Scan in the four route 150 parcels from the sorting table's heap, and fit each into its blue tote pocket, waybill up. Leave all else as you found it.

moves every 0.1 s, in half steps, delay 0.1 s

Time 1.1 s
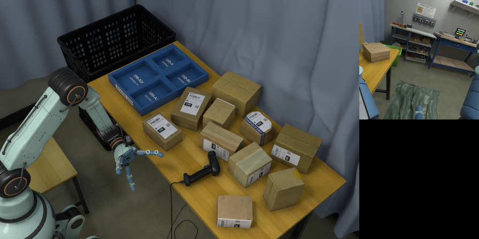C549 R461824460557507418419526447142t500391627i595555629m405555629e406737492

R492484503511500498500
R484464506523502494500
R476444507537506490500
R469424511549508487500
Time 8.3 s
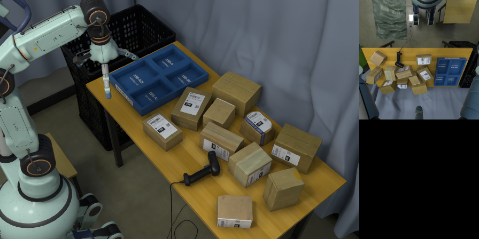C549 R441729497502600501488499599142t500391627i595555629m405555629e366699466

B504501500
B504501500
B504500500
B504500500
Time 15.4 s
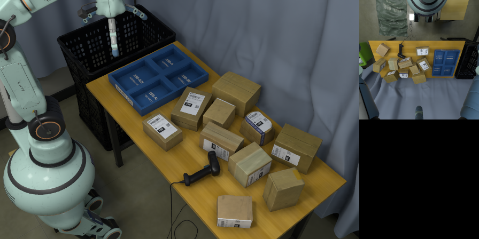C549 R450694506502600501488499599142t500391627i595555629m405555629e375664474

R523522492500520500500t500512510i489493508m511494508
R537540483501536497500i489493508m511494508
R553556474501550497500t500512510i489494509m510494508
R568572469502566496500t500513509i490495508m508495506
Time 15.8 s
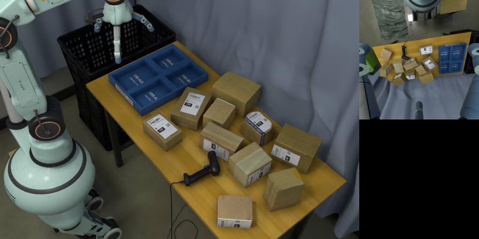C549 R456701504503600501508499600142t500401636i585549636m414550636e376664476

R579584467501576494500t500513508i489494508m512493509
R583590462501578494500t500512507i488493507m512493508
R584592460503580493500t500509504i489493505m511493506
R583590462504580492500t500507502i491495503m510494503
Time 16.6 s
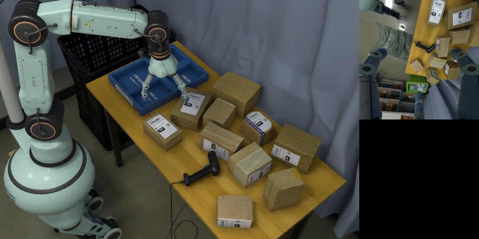C549 R491739487509600500595492531137t500422647i565538648m434538648e397665482

R584592463506580491500t500512503i487492502m513492502
R583592462507580493500t500497498i510506497m491506497
R584590463509578492500
R585590462511578491500i510506497
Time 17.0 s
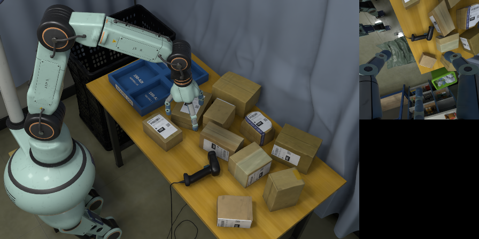C549 R509759478512599499595488472122t500428648i558534649m441534649e416669481

R585590462512580492500t500498499
R584592463512580492500
R584592463512580492500
R584590463512578492500
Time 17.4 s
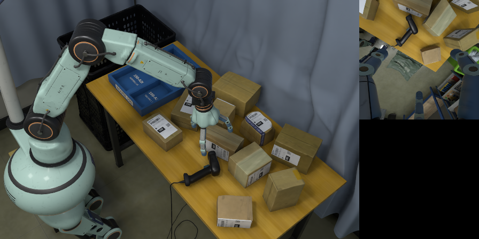C549 R527779469516599498562489422135t500424647i566538647m435538647e436679479

R584592463513578491500
R584592463513578491500
R584592463515578490500
R585590465515578490500
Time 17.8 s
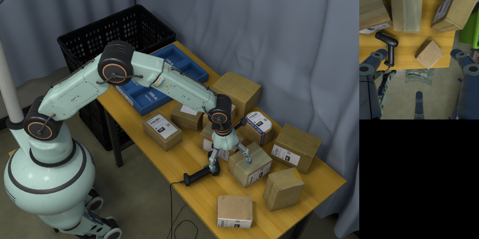C549 R545799461519598497507496400135t500424646i566538646m435538647e455694474

R584590463515576490500
R575580469513568491500
R563568475513558491500
R545548482510542493500
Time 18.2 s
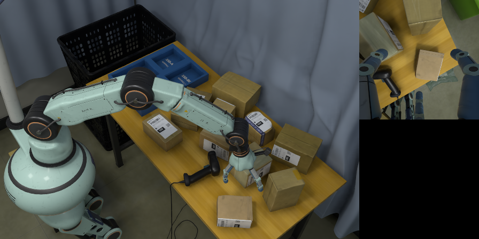C549 R561817453523597496454507411135t500424646i566538646m435538647e469716469

R529530490507526496500
R515514497502512496500
hold
hold
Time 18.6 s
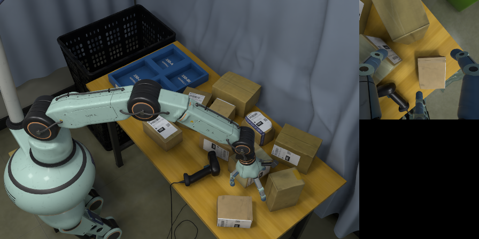C549 R567823451525597496440512421135t500424646i566538646m435538647e473726467

hold
R493502507498490501500t500507500i495497500m504497499
R482504519497480502500t500513500i489494500m509494499
R468508536496464501500t500512500i489494500m509494500
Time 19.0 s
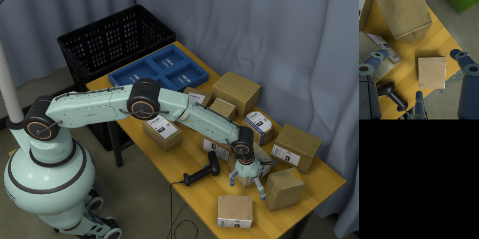C549 R565823452525597497444511418129t500428647i563537647m437537647e473725467

R455514552493448500500t500508500i490494500m510494500
R441518563491434501500t500504500i490494500m511494500
R434520571490426499500t500503500i489494500m510494500
R434520573489424498500t500505500i490494500m510494500
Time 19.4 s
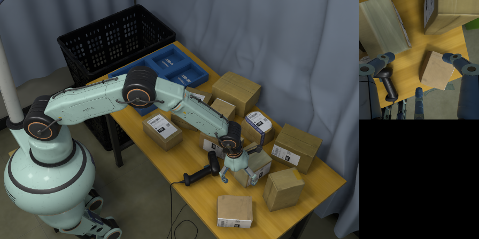C549 R555827464525597501482506402102t500439647i550529647m450529647e470717472

R437520571489426498500t500507500i490494500m511494500
R439520567492430498500t500509500i496497500m504498500
R441520563493432497500t500509500i496497500m504498500
R447516557492438496500t500509500i497498500m503498500
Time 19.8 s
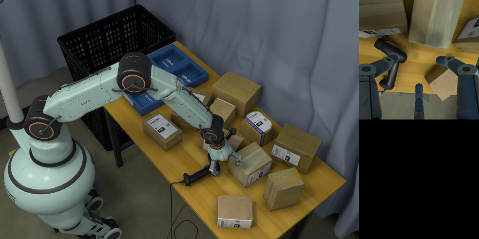C549 R541831479525597507536498407082t500447647i541523647m459524647e465709479

R454514550492448496500t500499500i499500500m501500500
R468510536495464496500t500508499i488493498m512493498
R481506522497476499500t500504500i499500500m501499500
R491504508500488500500t500510499i490494498m510494498
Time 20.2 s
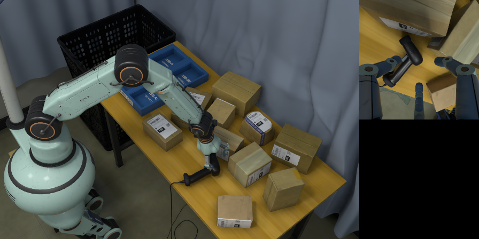C549 R533834489525596511565492425069t500454646i535520646m465520646e463706483

Rt500501501i505503501m496502501
R500500500
Rt500497500
R500502500t500496500i505503500m494503500
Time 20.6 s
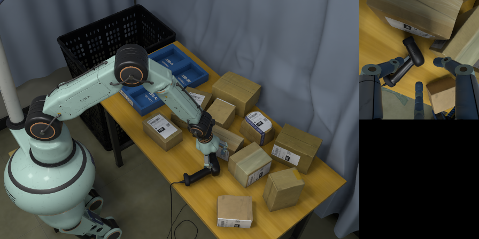C549 R532834490525596512568492427068t500457647i537521647m464521647e463705484

R500512500t500495500i504502500m495503500
R503526501
R506546501t500498500i502501500
R507564503
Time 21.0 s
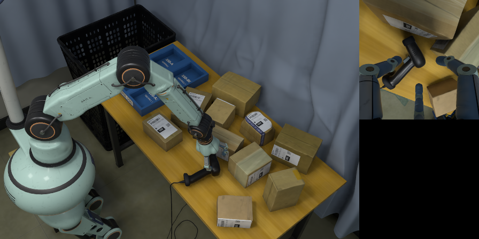C549 R532838490524596512567492427078t500452647i541523647m459523647e464707484

R507570503
R504568502500502500500
R503554501
R501542502
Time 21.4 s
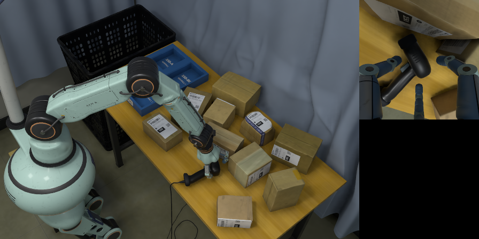C549 R533853490524596512567492426079t500452647i541524647m459524647e470718484

R501530502
R500518500
R500508500
hold
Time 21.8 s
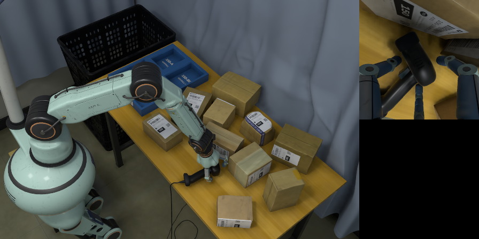C549 R533858490524596512567492426079t500452647i541524647m459524647e472724485

hold
Rt500506500i495497500m505497500
Rt500512500i490494500m510494500
Rt500512500i490494500m510494500
Rt500512500i490494500m511494500
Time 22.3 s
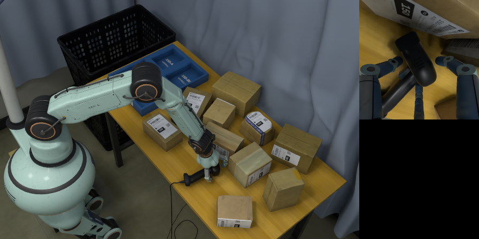C549 R533859490524596512567492426070t500457647i538522647m462522647e472724485

Rt500513500i489494500m511494500
Rt500510500i500501500m511494500
Rt500502499i497498499m502499499
Rt500504497i491493496m505497497
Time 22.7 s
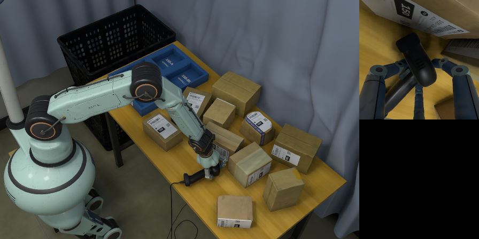C549 R533858490524596512567492426051t500468648i531519648m472516648e472724485

Rt500504497i489491496m506496496
Ri490493497m506497498
Rt500506498i492495498m506498498
Ri492495498
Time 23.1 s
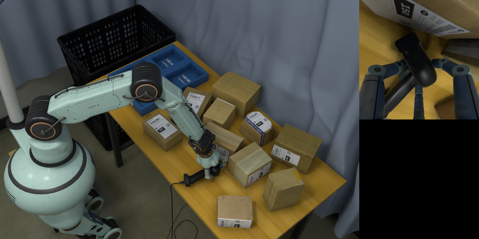C549 R533859490524596512567492426051t500467647i531518646m472515646e473724485

hold
hold
hold
hold
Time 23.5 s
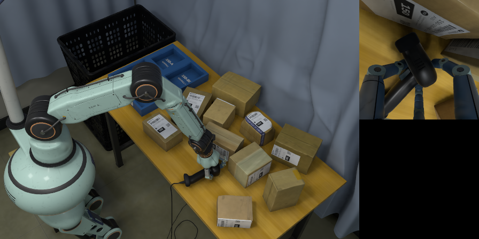C549 R533859490524596512567492426051t500467646i531518646m472516646e473724485

R500494500i492494498m507499499
R500488500
R500472500
R499456498
R499432498
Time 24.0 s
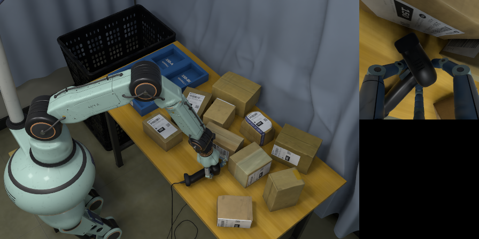C549 R534856490524596512567492426051t500467646i531518646m472516647e472722485

R497416499
R498402501
R498402504497500499500
R495416511493498497500
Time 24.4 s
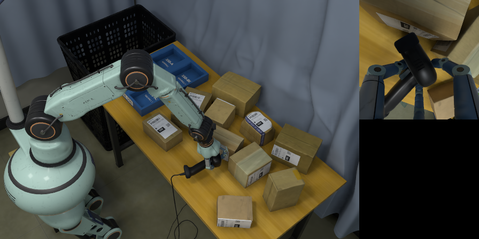C549 R533838490525596512567492426051t500468646i531518646m472516647e465709484

R492434517491498494500
R490454524487498492500
R487468531485498488500
R486478533482498488500
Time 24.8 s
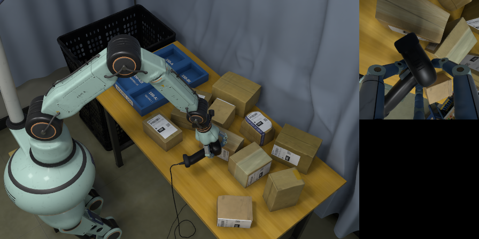C549 R532823494529595506567484428051t500468646i531518646m472516647e457698488

R486480536482498488500
R486480536482498488500
R484480537482498488500
R486482536481498486500
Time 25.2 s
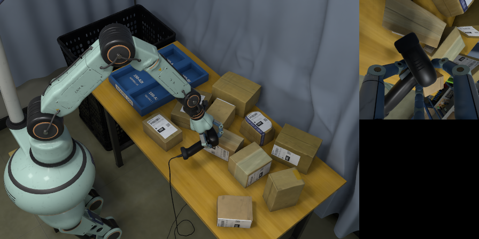C549 R529819501538592494566469432051t500467646i531518646m472516647e451694495

R484480537481498486500
R482478546477498484500
R478472553471496481500
R474466566466496477500t500505499m506500498
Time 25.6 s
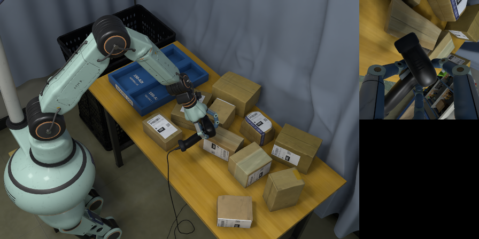C549 R526815509547586482564452439051t500467646i531518646m472516647e446692503

R471462575462496475500
R470464573462498475500
R474468566466498477500
R481478547473498485500
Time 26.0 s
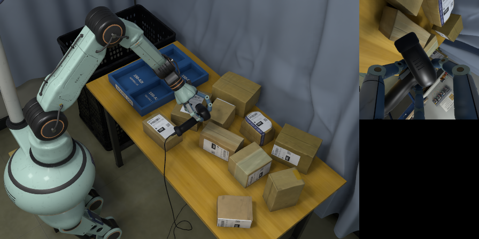C549 R521806524562569462554427458051t500467647i531518646m472516647e440694517

R487486528483500492500
R493494512492500496500
hold
hold
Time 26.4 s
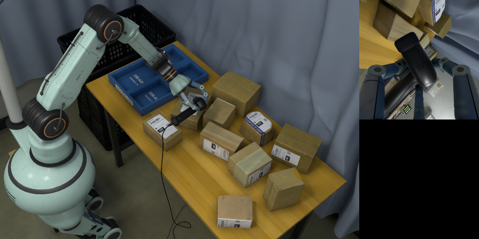C549 R518803531567557453548418469051t500467647i531518646m472516646e438697525

hold
hold
hold
hold
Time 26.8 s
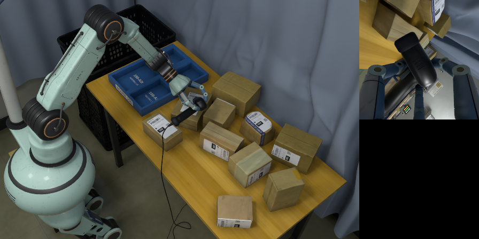C549 R518803531568557454548418470051t500467647i531518646m472516646e438697525

hold
R499502503
R499504506t500514495i481488493m517494493
Rt500525489i468480483m531486484
Rt500534483i459475473m540481474
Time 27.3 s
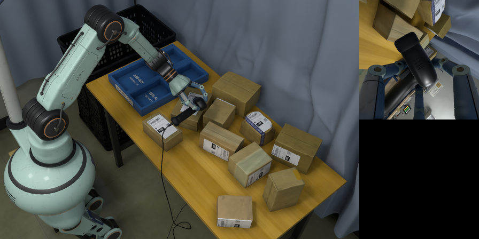C549 R518803531568557454548418469050t500468647i531517646m473516646e438697525

Ri458475473
Ri457476472m537482476
R499500498t501528487i460479477m534484479
R493500493499500503500t501522491i466482484m528488486
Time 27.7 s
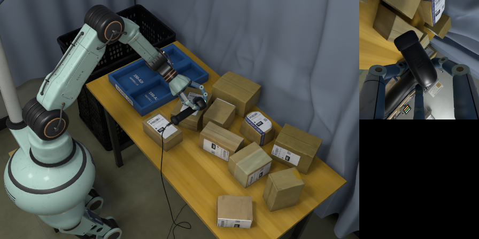C549 R518803532568557454548418469046t500471645i531516646m476514645e438698525

R486500483499498503500t501516494i474486489m521493491
R475498466498496504500t501511496i479489492m516496494
R462498451499496506500t501509497i482491494m513498496
R452498436497496507500t501507498i484492495m510499497
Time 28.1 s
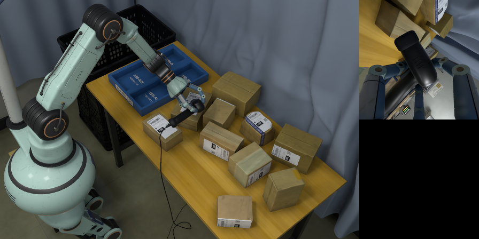C549 R515803528567558454550419471047t500470646i531517646m475515645e437695523

R445498426497494507500t501506499i486493496m509500498
R440496422498492508500t501505499i488494497m508500498
R440496422498492508500i489494497m507501498
R449498431497494507500t500505498
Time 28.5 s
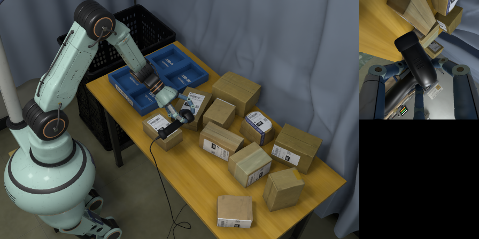C549 R503803513567561457556421474049t500468647i531517646m473515646e432686515

R458500444497496507500i490495497m507500498
R472500461m506500499
R482498476499500503500i491495498
R492500488t500505499
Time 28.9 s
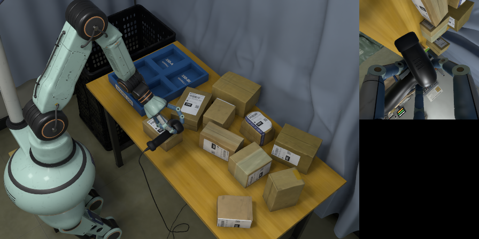C549 R493803500566563459560423477050t500468646i531518646m473516646e429681509

R498500497498500501500
hold
hold
hold
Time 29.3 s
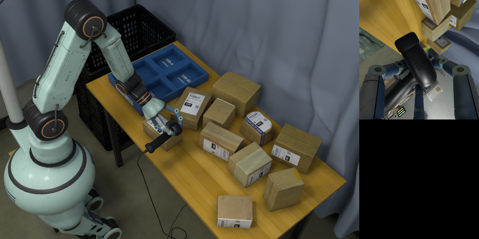C549 R492803499566563459560423478050t500468647i531518646m472516646e428681508

Ri492494498
hold
Rt500510497i484490495m513497496
R499502503t500522492i471483487m527489488
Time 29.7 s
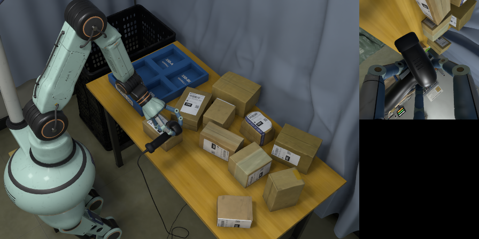C549 R492803499566563459560423478050t500468647i531518646m473516646e428681509

R499504506t500532484i459476474m538482476
R498504504t500533483i458476472m539481474
Rm538482475
Rt501530485i457476471
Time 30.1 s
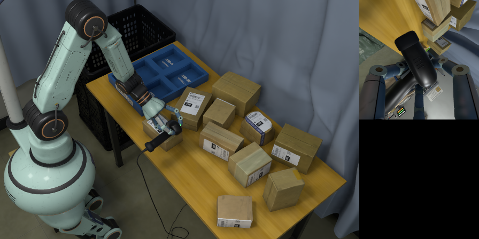C549 R492804500566563459560423478046t500471646i531517646m475514645e429681509

Ri457476472m538483476
Ri458476473
hold
hold
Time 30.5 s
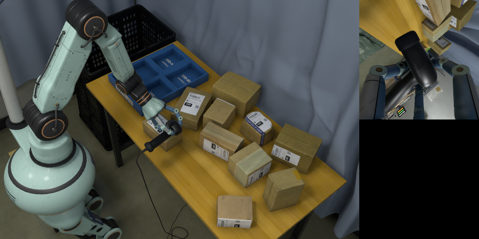C549 R492804500566563459560423478045t500472645i531517646m475514645e429681509

hold
hold
R508502494
R517508486503502501500t501523489i463480479m532488482
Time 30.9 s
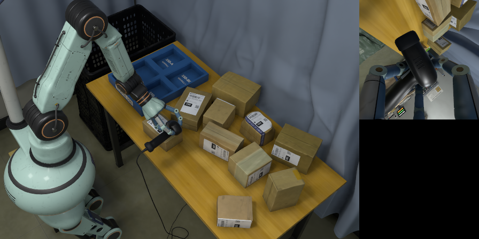C549 R492804500566563459560423478045t500472645i531517646m475514645e429681509

R531516474507506503500t501517493i470484486m526492489
R544522465509508503500t501511496i476488490m519496493
R558530457511510502500t501508498i480490493m515498496
R566536448513512501500t501506498i483492494m512500496
